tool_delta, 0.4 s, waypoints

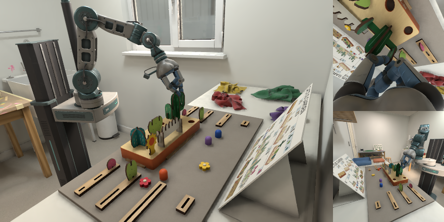R 39 293 905, 43 86 -29, 57 -1 82, 1, tips 0 -10 158, -23 0 96, 0 11 159, 16 0 125. Base. Camera 477, -2 39 92, 100 6 0

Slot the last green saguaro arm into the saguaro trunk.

R510500516500499500499t500506497i499500503m500491496r503500496 B500500500
